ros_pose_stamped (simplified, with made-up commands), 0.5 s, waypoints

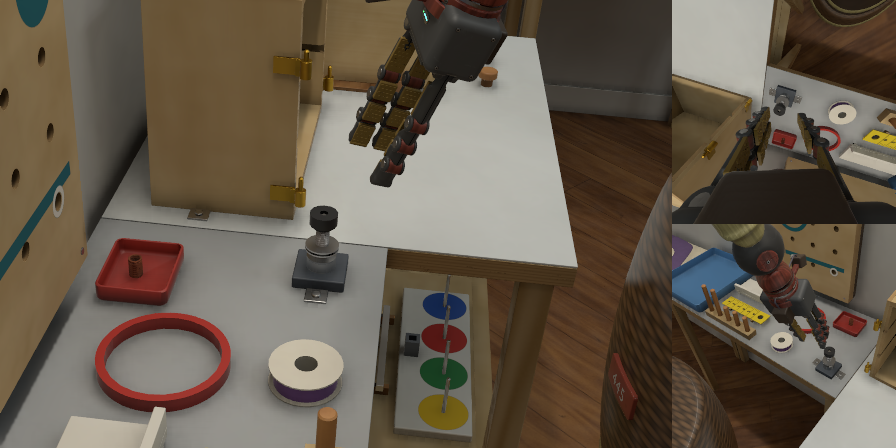R 405 -201 174, 32 -17 -93, -10 97 -21, 44. Camera 525 631 629, -8 -83 -55, -100 6 6
pose: {position: {x: 0.4048, y: -0.2008, z: 0.1740}, orientation: {x: -0.068, y: 0.981, z: -0.096, w: 0.154}}
gripper: {position: 0.0442}

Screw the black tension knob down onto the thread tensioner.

finished: true
